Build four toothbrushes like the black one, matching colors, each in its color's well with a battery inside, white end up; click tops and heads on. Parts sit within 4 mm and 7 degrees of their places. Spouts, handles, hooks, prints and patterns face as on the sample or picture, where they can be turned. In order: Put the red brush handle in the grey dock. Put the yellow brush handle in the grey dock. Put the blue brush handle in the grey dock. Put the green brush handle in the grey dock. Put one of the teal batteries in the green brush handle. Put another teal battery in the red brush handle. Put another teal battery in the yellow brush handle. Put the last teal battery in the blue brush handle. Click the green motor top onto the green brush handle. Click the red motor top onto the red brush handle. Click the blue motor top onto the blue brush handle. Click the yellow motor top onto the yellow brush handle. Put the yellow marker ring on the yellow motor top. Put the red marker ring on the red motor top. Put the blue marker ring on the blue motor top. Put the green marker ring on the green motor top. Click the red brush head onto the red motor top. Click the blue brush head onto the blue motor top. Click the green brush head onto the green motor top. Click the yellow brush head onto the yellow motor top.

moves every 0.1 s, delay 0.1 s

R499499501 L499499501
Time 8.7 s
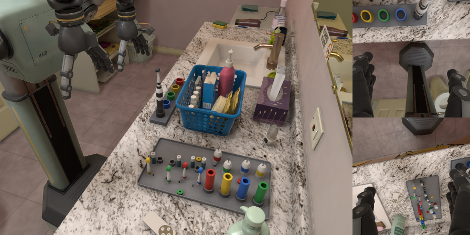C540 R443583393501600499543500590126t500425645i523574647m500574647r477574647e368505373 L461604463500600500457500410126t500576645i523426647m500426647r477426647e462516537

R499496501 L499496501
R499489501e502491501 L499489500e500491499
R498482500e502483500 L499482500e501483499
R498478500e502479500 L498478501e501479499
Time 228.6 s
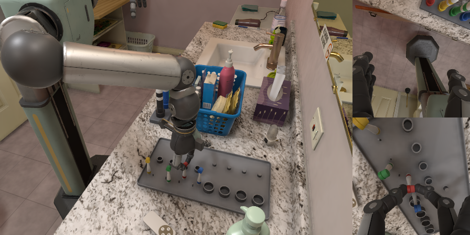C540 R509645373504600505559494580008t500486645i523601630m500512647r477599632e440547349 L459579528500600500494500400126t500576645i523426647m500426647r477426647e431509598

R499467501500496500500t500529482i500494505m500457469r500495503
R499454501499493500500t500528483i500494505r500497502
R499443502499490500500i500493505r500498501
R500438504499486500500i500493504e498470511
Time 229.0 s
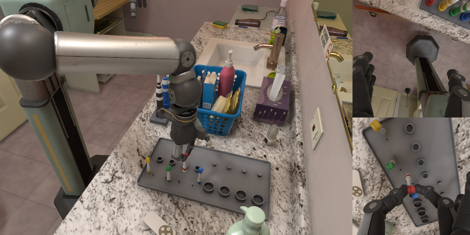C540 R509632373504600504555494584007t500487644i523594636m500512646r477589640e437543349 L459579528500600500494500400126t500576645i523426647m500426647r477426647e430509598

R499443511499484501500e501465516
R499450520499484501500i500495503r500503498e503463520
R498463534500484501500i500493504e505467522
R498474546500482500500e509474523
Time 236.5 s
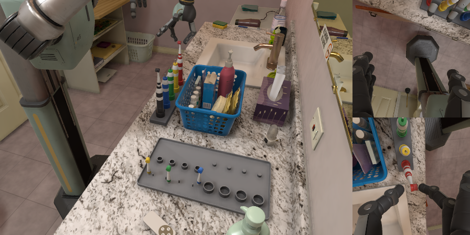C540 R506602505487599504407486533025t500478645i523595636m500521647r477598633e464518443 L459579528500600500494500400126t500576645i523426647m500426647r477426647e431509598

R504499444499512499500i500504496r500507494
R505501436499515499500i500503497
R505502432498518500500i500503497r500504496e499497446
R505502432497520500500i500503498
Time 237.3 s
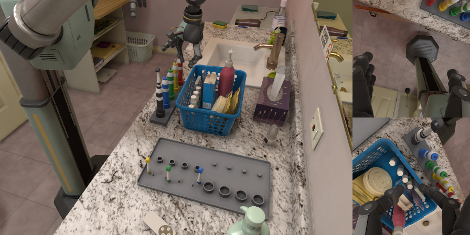C540 R512603452492600505435490576025t500478645i523602630m500521647r477602629e463516400 L459579528500600500494500400126t500576645i523426647m500426647r477426647e430509598

R506502433498525499500
R506501433498526499500
R505502434498525499500
R506501434498525499500e484507471
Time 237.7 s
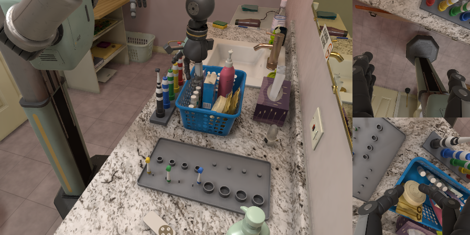C540 R515604423495600506468493595025t500478645i523603629m500521647r477602629e456519381 L459579528500600500494500400126t500576645i523426647m500426647r477426647e430509598

R506501435498525499500e485507475
R506501435498524499500e486509477
R505503434499523499500e488510480
R505505436499522499500e491510484
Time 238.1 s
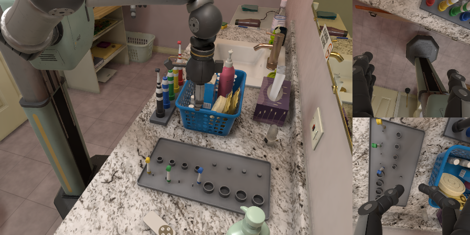C540 R518604394499600505504495600025t500478645i523603629m500521647r477602629e449522368 L459579528500600500494500400126t500576645i523426647m500426647r477426647e430509598

R505512443499520499500e495513486
R504522455499517499500e499518487
R502537469499515499500e501522487
R500548481500514499500e502526487
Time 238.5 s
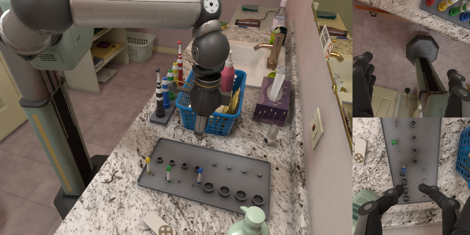C540 R520612371501600505533495594025t500478645i523603629m500521647r477602629e446528361 L459579528500600500494500400126t500576645i523426647m500426647r477426647e430509598

R499553492500512499500e504528489
R499551499500510499500e505530491
R499539501500506499500e504526493
R499525501e503518496
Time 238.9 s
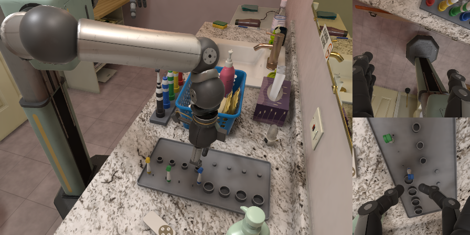C540 R520635368502600505548494587025t500478645i523603629m500521647r477602629e447540356 L459579528500600500494500400126t500576645i523426647m500426647r477426647e430509598

R499510501
R498503501
hold
hold
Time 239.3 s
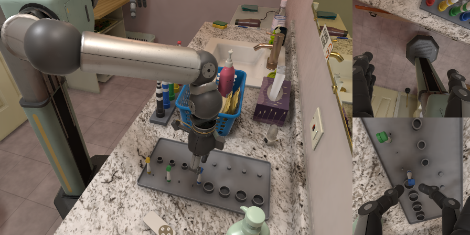C540 R521639367503600505549494587025t500478645i523603629m500521647r477602629e447545355 L459579528500600500494500400126t500576645i523426647m500426647r477426647e430509598

hold
hold
R499498502
R499498503
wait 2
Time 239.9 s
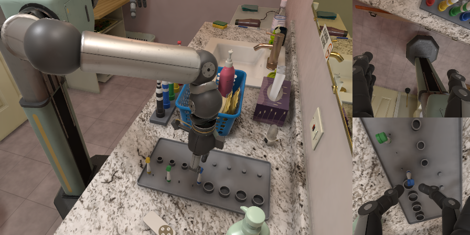C540 R521639368503600505549494587025t500478645i523603629m500521647r477602629e447545355 L459579528500600500494500400126t500576645i523426647m500426647r477426647e430509598

hold
R499505501500502500500
R499511501500503500500
R499514500
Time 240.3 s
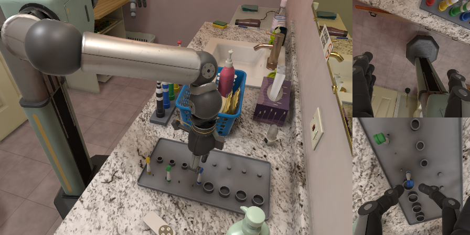C540 R521641368503600505550494586025t500478645i523603629m500521647r477602629e447545355 L459579528500600500494500400126t500576645i523426647m500426647r477426647e430509598

R499512500500501500500t500502500m500498500
R499507500t500505500m500495500
R499502501t500505500m500495500
Rt500505500m500495500
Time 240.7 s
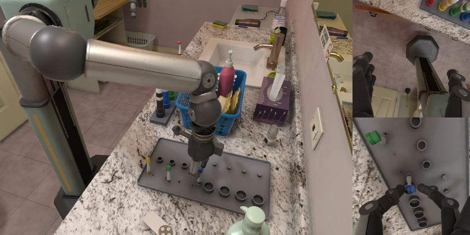C540 R521645368503600505551494586020t500481645i523603629m500518647r477602629e448548355 L459579528500600500494500400126t500576645i523426647m500426647r477426647e430509598

Rt500505500m500494500
Rt500505500m500494500
Rt500505500m500494500
Rt500511495i500497502m500483492r500498502
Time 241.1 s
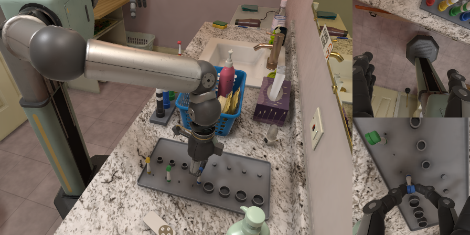C540 R521645368503600505551494586011t500485645i523603629m500513648r477602629e448548355 L459579528500600500494500400126t500576645i523426647m500426647r477426647e430509598

R499498500t500521488i500494505m500467479r500496504
R499491501t500530481i500494505m500457467r500494505
R499481502i500494505m500458469r500494505
R496469509499496500500t500529483i500494505m500457469r500494505
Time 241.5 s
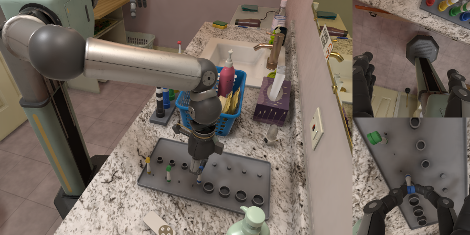C540 R521643368503600505551494586007t500487644i523597634m500511646r477598633e448547355 L459579528500600500494500400126t500576645i523426647m500426647r477426647e430509598

R493461518499491500500i500493505r500494505
R489459532499485500500i500493504r500493505
R485463545499481500500i500493504
R482466553499477500500i500493504m500457468
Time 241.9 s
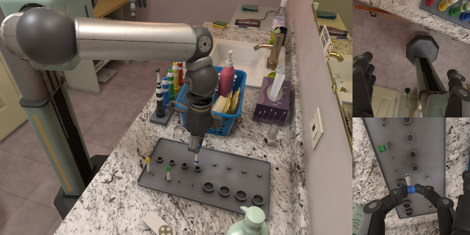C540 R517627378503600504536495593006t500487644i523589639m500511646r477591639e446540355 L459579528500600500494500400126t500576645i523426647m500426647r477426647e430509598

R482468555500473501500i500493504r500496502e503474515
R482468555500471501500i500493504r500496502e505469521
R482468555500469501500i500494503r500495503e505470523
R481468555500468501500r500495502e505470526
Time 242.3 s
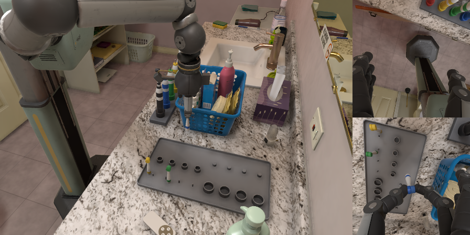C540 R510613402501600504496496600006t500487644i523581644m500511646r477586642e446529361 L459579528500600500494500400126t500576645i523426647m500426647r477426647e430509598

R481468555500467501500e503466530
R481467555501467501500e502468533
R481468554501467501500i500499500r500496502e503474532
R482468554501468501500e504477533
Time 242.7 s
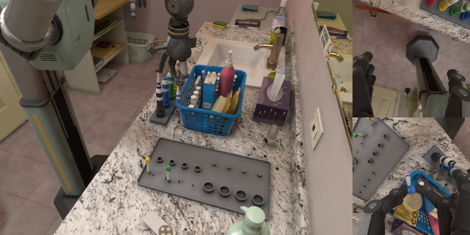C540 R502600426498600503449497586006t500487644i523578645m500511646r477581643e447515373 L459579528500600500494500400126t500576645i523426647m500426647r477426647e430509598

R482468554501470501500e503477535
R483470553501473501500e502479536
R483474551501476500500e502483535
R485488544501481500500e504491528
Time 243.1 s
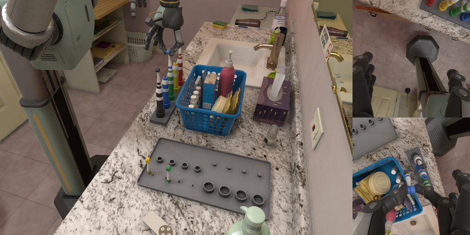C540 R494587449496600502417496556006t500487644i523577645m500511646r477578645e448505388 L459579528500600500494500400126t500576645i523426647m500426647r477426647e431509598

R488504534501485501500e508499521
R492521521501488501500e514508511
R495532511501490500500e517513504
R497532504501494500500e515514500
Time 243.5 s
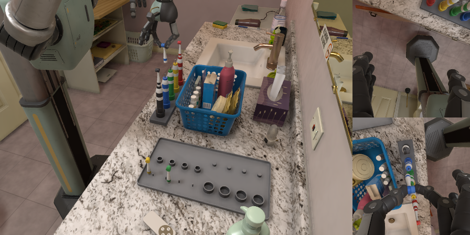C540 R490591463495600501407495537006t500487644i523578645m500511646r477578645e451504398 L459579528500600500494500400126t500576645i523426647m500426647r477426647e430509598

R498524500e510511499
R498512499
hold
hold
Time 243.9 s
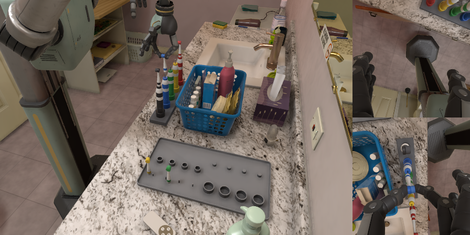C540 R490600464495600502406495533006t500487644i523578645m500511646r477578645e455508398 L459579528500600500494500400126t500576645i523426647m500426647r477426647e430509598

hold
hold
hold
R499500498
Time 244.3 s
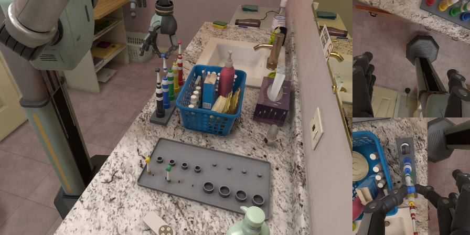C540 R490600464495600502406495533006t500487644i523578645m500511646r477578645e455508398 L459579528500600500494500400126t500576645i523426647m500426647r477426647e430509598

R499500497
hold
hold
hold
R499501499501500503500
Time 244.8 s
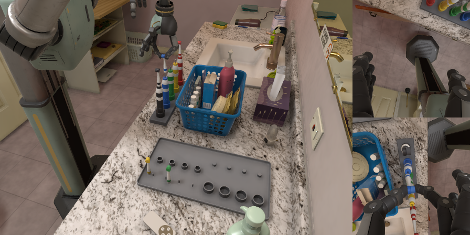C540 R490600463495600502406495533006t500487644i523578645m500511646r477578645e455508397 L459579528500600500494500400126t500576645i523426647m500426647r477426647e430509598

R500503498502500505500
R500505498
R499505499
R500506499500500501500
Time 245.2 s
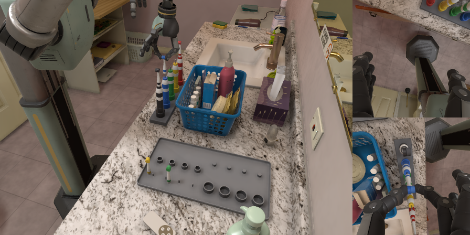C540 R490601463490599504406490533006t500487644i523578645m500511646r477578645e457510397 L459579528500600500494500400126t500576645i523426647m500426647r477426647e430509598

R500507499500500503500
R501509499500500504500
R501510499500500504500
R501510499t500528485
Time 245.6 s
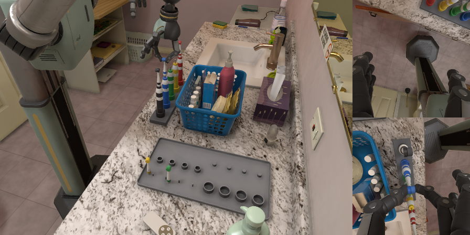C540 R491604463487599504407486533006t500487644i523578645m500512646r477578645e459512398 L459579528501600500494500400126t500576645i523426647m500426647r477426647e430509598

R500508498
R498509498
R498511498
R498512498t500528484m500457469
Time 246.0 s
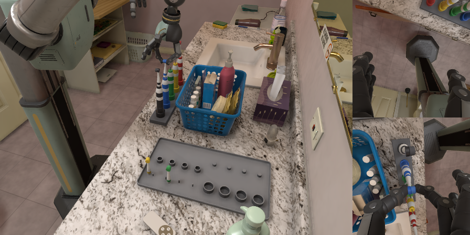C540 R491605463485599504407485533006t500488643i523578645m500512646r477578645e460513398 L459579528500600500494500400126t500576645i523426647m500426647r477426647e430509598

R499510498
hold
R498508498500500500500
R498505498
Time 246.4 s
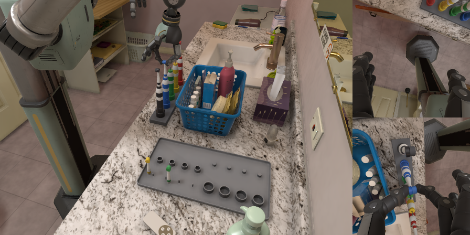C540 R491607463485599504407484533006t500489643i523578645m500513646r477578645e460514398 L459579528500600500494500400126t500576645i523426647m500426647r477426647e431509598

R499502498
R499500498
R498498499
R498496499
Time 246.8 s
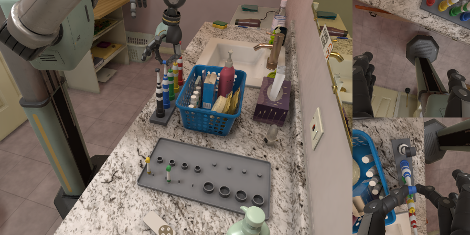C540 R491606463485599504407484533006t500489643i523578645m500513646r477578645e460514398 L460579528500600500494500400126t500576645i523426647m500426647r477426647e431509598

R498496499
hold
R498498499
hold
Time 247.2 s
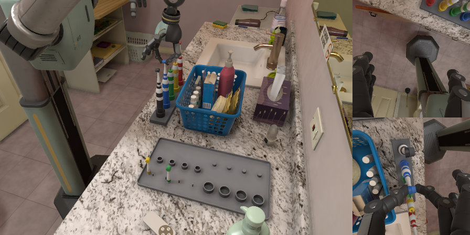C540 R491605463485599504407484533006t500489643i523578645m500513646r477578645e460513398 L459579528500600500494500400126t500576645i523426647m500426647r477426647e430509598

hold
R499501499t500521489m500465479
R499502499t500508497m500487495
Rt500499500m500500501
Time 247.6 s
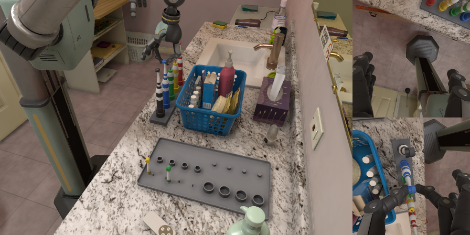C540 R491606462485599504407484533007t500488643i523578645m500513647r477578645e460513398 L459579528500600500494500400126t500576645i523426647m500426647r477426647e430509598

Rm500501500
hold
Rt500500499m500500499
R499500500t500498500m500501499
Rt500493500i500508496m500506499r500508496
R498499499t500490501i500514493m500506499r500514492
